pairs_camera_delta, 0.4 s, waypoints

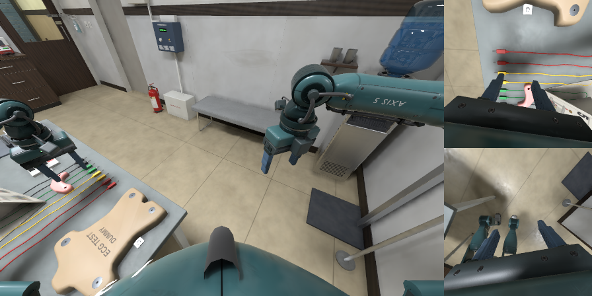R 157 44 404, 0 74 67, 94 -22 25, 80. L -489 75 476, 0 74 67, -66 51 -56, 58. Base. Head 0 42. Camera 496, 0 -74 -67

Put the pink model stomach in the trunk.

R: position x=+0 y=+0 z=+0 | L: position x=-134 y=+22 z=+42 rotation rx=+0.2 ry=-9.6 rz=-8.0 | base forward=+0 left=+0 turn_left=+0.0
